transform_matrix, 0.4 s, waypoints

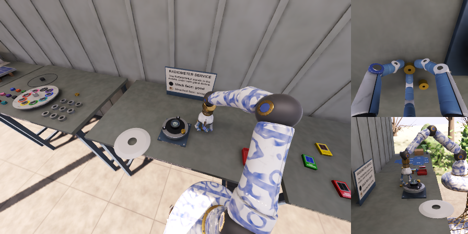R 535 140 16, -1 0 -100, 49 87 0, 27, tips 0 -22 146, 18 10 146, -20 11 146. Base. Head 17 48. Camera 16 174 674, 64 19 -74, 29 -96 0
matrix: -0.874 0.486 -0.009 0.535 0.486 0.874 -0.001 0.140 0.007 -0.005 -1.000 0.016; gripper: 0.027; thumb: 0.000 -0.022 0.146; index: 0.018 0.010 0.146; middle: -0.020 0.011 0.146
base: 0.000 0.000 0.000
head: 0.289 0.839

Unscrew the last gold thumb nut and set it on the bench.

matrix: -0.874 0.486 -0.009 0.535 0.486 0.874 -0.001 0.140 0.007 -0.005 -1.000 0.015; gripper: 0.039; thumb: 0.000 -0.027 0.146; index: 0.023 0.013 0.146; middle: -0.025 0.014 0.146
head: 0.287 0.839
